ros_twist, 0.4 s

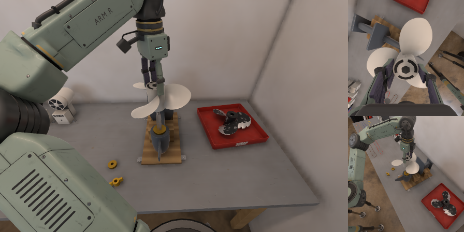R 630 134 367, 0 0 -100, -76 -65 0, 56. Base. Head 9 41. Camera 239 13 595, 74 12 -66, 16 -99 0

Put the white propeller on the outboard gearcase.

twist: {linear: {x: 0.000, y: 0.000, z: -0.106}, angular: {x: 0.00, y: 0.00, z: 0.00}}
gripper: {position: 0.048}
cmd_vel: {linear: {x: 0.000, y: 0.000}, angular: {z: 0.000}}
head: {pan: 0.00, tilt: 0.00}
